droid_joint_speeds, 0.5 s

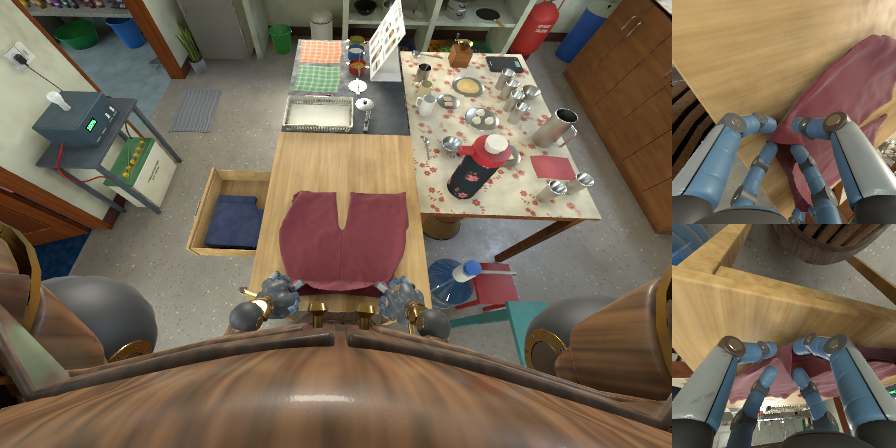R joints 5 -53 -1 131 17 -52 -72, 272 -184 160, 46 21 -86, 40 82 41, 40, tips 0 -28 179, 32 -1 179, -1 32 179, -28 0 179. L joints -16 -53 2 132 8 -49 -137, 270 175 162, 45 -21 -87, 80 53 29, 36, tips 0 28 179, 28 0 179, 0 -28 179, -28 0 179. Torso joints 537. Base. Camera 90 3 1077, 44 2 -90, 4 -100 0

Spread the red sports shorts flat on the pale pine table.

[-0.04, -0.13, 0.05, 0.11, 0.05, 0.02, -0.01, 0.77, 0.000, -0.008, 0.001, 0.004, 0.003, 0.000, 0.002, 0.003, 0.000, -0.007, -0.001, 0.000, -0.01, -0.14, 0.00, 0.11, 0.00, 0.03, 0.01, 0.77, 0.000, 0.008, 0.000, 0.007, 0.000, 0.001, 0.000, -0.007, 0.001, -0.008, 0.000, 0.000, 0.000, 0.000, 0.000, 0.000]
